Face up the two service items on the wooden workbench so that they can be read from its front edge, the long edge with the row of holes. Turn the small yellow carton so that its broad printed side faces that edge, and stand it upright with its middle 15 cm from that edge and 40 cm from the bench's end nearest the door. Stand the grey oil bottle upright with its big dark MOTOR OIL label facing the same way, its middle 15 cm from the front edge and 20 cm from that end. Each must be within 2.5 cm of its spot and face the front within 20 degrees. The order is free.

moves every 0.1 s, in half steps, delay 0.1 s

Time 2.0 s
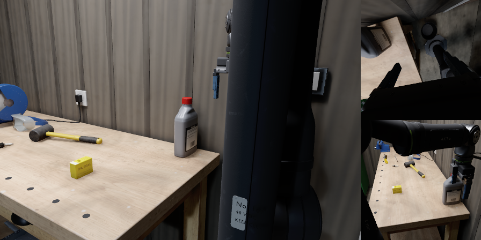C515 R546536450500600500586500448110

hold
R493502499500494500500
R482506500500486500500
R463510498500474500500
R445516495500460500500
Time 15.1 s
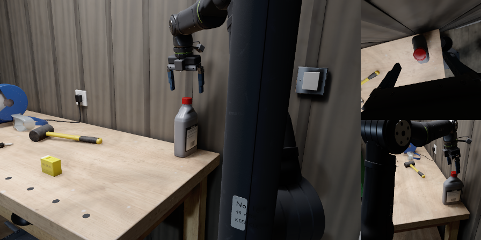C515 R510535489510598518587500450110

hold
R499514503
R501528506
R503546512500502500500
R505552511
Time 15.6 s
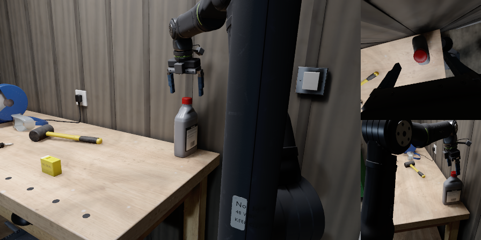C515 R510540490511598518587500450110

R503544510
R501528506
R502514504
hold
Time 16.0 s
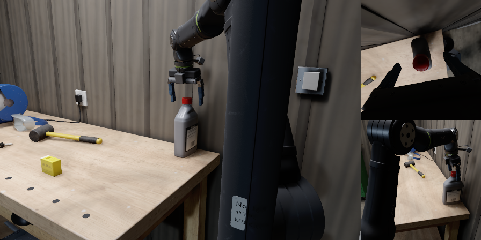C515 R510547491511598518586500450110

R500500500
hold
R500498500500500500460
R500498500500500500460
R500500500500500500460
hold
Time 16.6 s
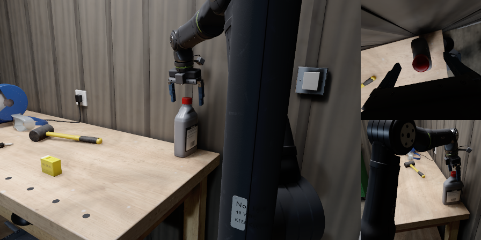C515 R510547492511598518586500450110

R500500500500500500460
R500500500500500500460
R500500500500500500460
R500500500500500500460
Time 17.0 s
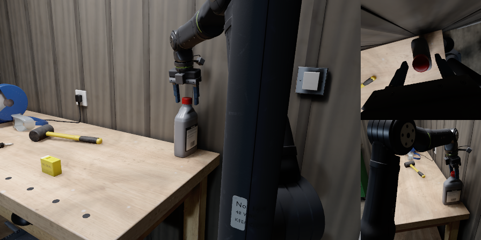C515 R510547492511598518586500450070

R500500500500500500460
R500500500500500500460
R500500500500500500461
hold
hold
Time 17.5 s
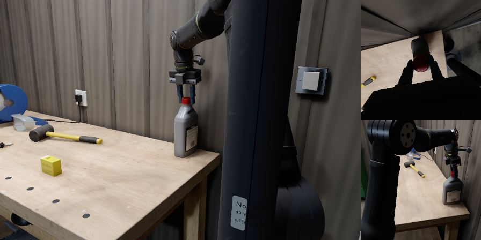C515 R510547492511598518586500450038

R500494500
R500486500
R500472500
R498460501
